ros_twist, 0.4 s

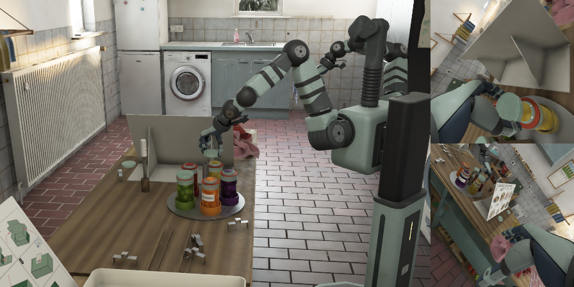R 353 -58 333, 0 0 -100, 63 78 -1, 81, tips 13 -10 103, 18 89 104, 3 90 105, -11 90 102. L 378 471 180, 0 0 -100, -98 -21 0, 53, tips 12 -6 105, 20 -72 105, 5 -71 105, -8 -36 47. Base. Camera -816 1450 720, 73 -61 -31, -64 -77 0

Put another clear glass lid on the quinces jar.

right_twist: {linear: {x: 0.000, y: 0.000, z: 0.000}, angular: {x: 0.00, y: 0.00, z: 0.00}}
right_gripper: {position: 0.081}
right_thumb: {thumb_x: 0.000, thumb_y: 0.000, thumb_z: 0.000}
right_index: {index_x: 0.000, index_y: 0.000, index_z: 0.000}
right_middle: {middle_x: 0.000, middle_y: 0.000, middle_z: 0.000}
right_ring: {ring_x: 0.000, ring_y: 0.000, ring_z: 0.000}
left_twist: {linear: {x: -0.010, y: -0.014, z: -0.033}, angular: {x: -0.01, y: 0.00, z: -0.20}}
left_gripper: {position: 0.039}
left_thumb: {thumb_x: 0.000, thumb_y: 0.000, thumb_z: 0.000}
left_index: {index_x: 0.000, index_y: 0.000, index_z: 0.000}
left_middle: {middle_x: 0.000, middle_y: 0.000, middle_z: 0.000}
left_ring: {ring_x: 0.000, ring_y: 0.000, ring_z: 0.000}
cmd_vel: {linear: {x: 0.000, y: 0.000}, angular: {z: 0.000}}
